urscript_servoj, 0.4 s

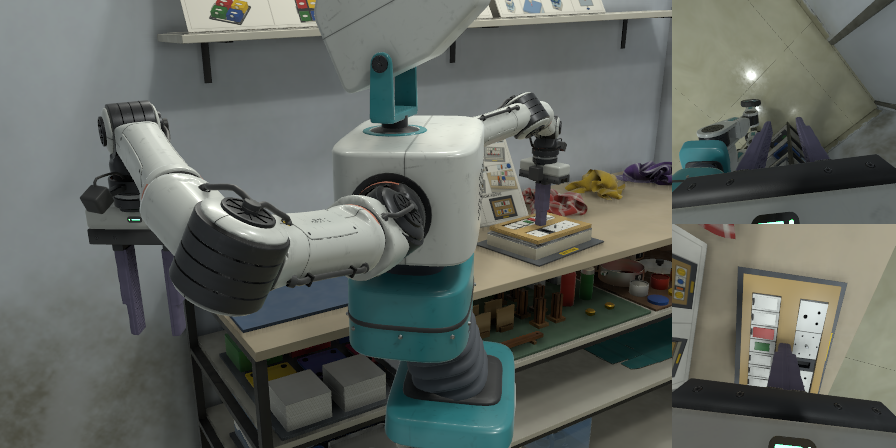R joints 77 131 -120 39 -52 73 31, -200 -771 70, 0 -1 -100, -76 65 -1, 0. L joints 140 74 -116 122 -66 102 145, 331 332 254, 0 -1 -100, 99 12 0, 44. Torso joints 393. Base. Camera -105 1020 634, 25 -92 -31, -97 -25 -4
servoj([1.3412, 2.2844, -2.0890, 0.6873, -0.9137, 1.2768, 0.5378]) # right
rq_move(255) # right
servoj([2.4515, 1.2925, -2.0192, 2.1373, -1.1586, 1.7877, 2.5327]) # left
rq_move(167) # left
set_torso([0.393])
set_base([0.000, 0.000, 0.0000])

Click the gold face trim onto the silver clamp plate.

servoj([1.4127, 2.2564, -2.1415, 0.6340, -0.9256, 1.2739, 0.5105]) # right
servoj([2.4563, 1.2804, -2.0140, 2.1415, -1.1481, 1.7884, 2.5477]) # left
set_torso([0.392])
set_base([0.000, 0.000, 0.0005])
